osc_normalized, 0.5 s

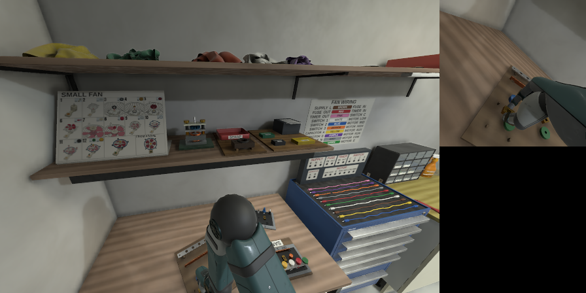R 388 235 49, -5 9 -99, 91 42 0, 2, tips 15 34 124, 16 59 125, 7 44 69. Base. Camera 32 169 872, 92 -4 -39, -4 -100 0

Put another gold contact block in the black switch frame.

[0.527, -0.130, -0.053, 0.000, -0.012, -0.211, 1.00, 0.000, 0.000, 0.000, 0.000, 0.000, 0.000, 0.001, 0.001, -0.019, 0.000, 0.000, 0.000]
